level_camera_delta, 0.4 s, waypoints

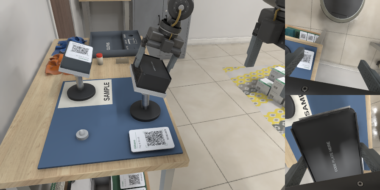R 40 343 622, -33 94 -5, 93 34 14, 100. L 265 223 377, 0 100 0, 18 0 -98, 110. Base. Camera 546, 1 60 80, 100 -2 0

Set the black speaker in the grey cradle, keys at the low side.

R498507499500500500510 L500500500 B500500500
